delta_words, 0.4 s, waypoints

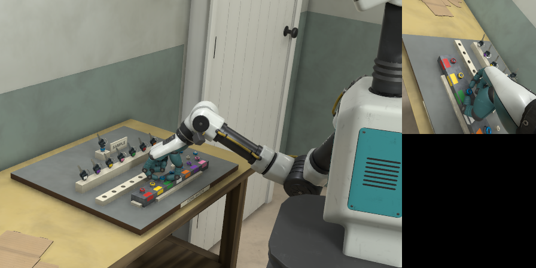R -44 729 1431, 1 100 0, -100 1 -6, 11, tips 17 28 107, 18 65 108, 7 44 69, -10 41 61, -22 40 55. Base. Camera 773, 3 38 93, 100 -9 0

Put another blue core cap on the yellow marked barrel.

R right 1 up 13 away 2 tipaway 0 close 1t500501500i499500500m500500505r500500503l501499504
